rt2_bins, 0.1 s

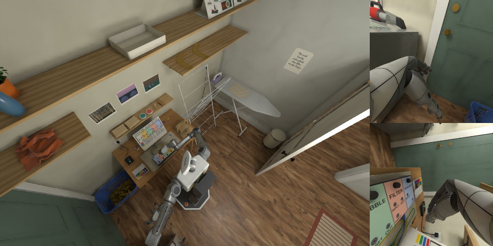R 544 53 912, 67 37 -65, -34 92 17, 0, tips 19 43 122, 20 54 123, 7 48 68, -11 46 60. L 118 582 800, 59 47 -66, 59 -81 -4, 104, tips 9 10 133, 25 -112 135, 6 -113 135, -11 -113 131. Base. Camera -158 308 2603, 38 -39 -84, -72 -70 0

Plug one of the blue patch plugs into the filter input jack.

0 128 128 128 128 128 128 255 128 126 129 128 129 129 128 129 126 128 129 126 128 128 128 128 128 128 0 128 128 128 128 128 128 128 128 128 128 128 128 128 128 128
